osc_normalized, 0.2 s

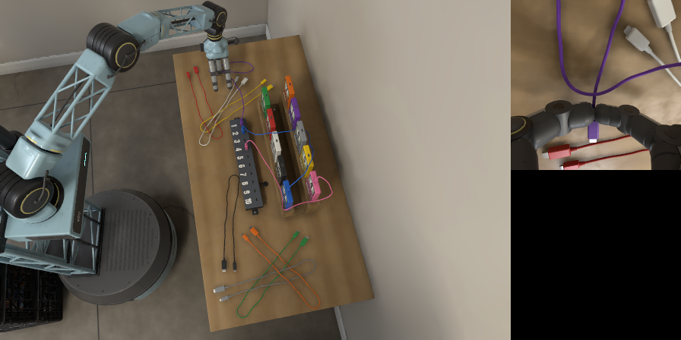R 625 629 30, -3 -21 -98, 20 -96 20, 0, tips 0 -13 158, 30 104 172, 0 7 160, -30 104 172. Base. Camera 737 -374 1420, 2 35 -94, 100 -6 0

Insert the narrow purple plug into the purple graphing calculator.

[-0.002, -0.001, 0.040, 0.000, 0.000, 0.000, 1.00, 0.000, 0.000, 0.000, 0.000, 0.000, 0.000, 0.000, 0.000, 0.000, 0.000, 0.000, 0.000, 0.000, 0.000, 0.000]
